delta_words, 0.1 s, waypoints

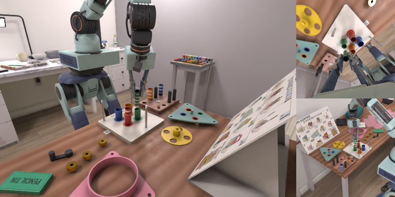R -37 238 600, -7 94 32, -97 0 -23, 19. Base. Camera 1153, 1 40 91, 100 -2 0

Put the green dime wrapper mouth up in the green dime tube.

R down 3 ccw 8 close 2 B500500500
